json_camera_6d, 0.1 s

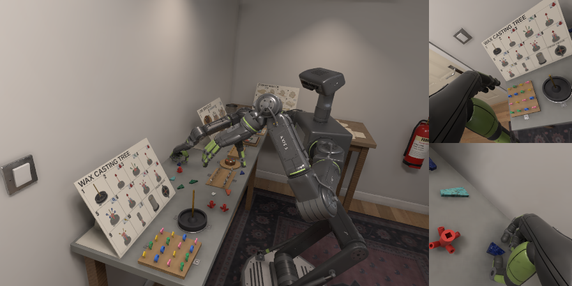R -206 117 1517, -8 91 40, -98 -14 14, 14, tips 17 26 107, 17 67 108, 7 44 74, -10 40 66, -22 39 59. L 33 60 810, -8 91 40, 100 9 -2, 96, tips 15 12 123, 21 -106 124, 4 -106 125, -13 -107 122, -28 -104 102. Base. Camera 736, 7 -91 -40
{"right": {"position": [-0.206, 0.117, 1.517], "rotation": [-0.187, 0.379, -0.906, -0.979, -0.145, 0.142], "gripper": 0.014, "thumb": [0.017, 0.026, 0.107], "index": [0.017, 0.067, 0.108], "middle": [0.007, 0.044, 0.074], "ring": [-0.010, 0.040, 0.066], "little": [-0.022, 0.039, 0.059]}, "left": {"position": [0.033, 0.060, 0.810], "rotation": [0.053, -0.395, 0.917, 0.996, 0.093, -0.018], "gripper": 0.096, "thumb": [0.015, 0.012, 0.123], "index": [0.021, -0.106, 0.124], "middle": [0.004, -0.106, 0.125], "ring": [-0.013, -0.107, 0.122], "little": [-0.028, -0.104, 0.102]}, "base": [0.000, 0.000, 0.000]}

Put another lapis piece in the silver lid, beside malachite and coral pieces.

{"right": {"position": [-0.206, 0.123, 1.518], "rotation": [-0.187, 0.379, -0.906, -0.979, -0.145, 0.141], "gripper": 0.014, "thumb": [0.017, 0.026, 0.107], "index": [0.017, 0.067, 0.108], "middle": [0.007, 0.043, 0.073], "ring": [-0.010, 0.040, 0.066], "little": [-0.022, 0.039, 0.059]}, "left": {"position": [0.033, 0.060, 0.810], "rotation": [0.053, -0.394, 0.918, 0.995, 0.094, -0.017], "gripper": 0.096, "thumb": [0.015, 0.012, 0.123], "index": [0.021, -0.106, 0.124], "middle": [0.004, -0.106, 0.125], "ring": [-0.013, -0.107, 0.122], "little": [-0.028, -0.104, 0.102]}, "base": [0.000, 0.000, 0.000]}
